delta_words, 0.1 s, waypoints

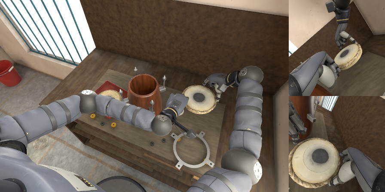R 290 611 468, -2 100 -2, -46 1 89, 60, tips 12 -3 125, 12 98 125, 6 45 63, -10 42 56, -22 42 51. L 152 613 398, 28 86 44, -46 52 -72, 0, tips 21 -44 80, 18 -45 123, 6 -44 75, -10 -40 66, -23 -38 59. Base. Camera 789, -3 80 60, 100 4 0

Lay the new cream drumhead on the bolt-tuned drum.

R left 2 up 35 tipleft 1 close 16t504510502i503489502m500499501r500500500l501499501 L right 1 up 37 away 1 tipaway 1t501500500i499496502m500500500r500500500l501500501 B501500500
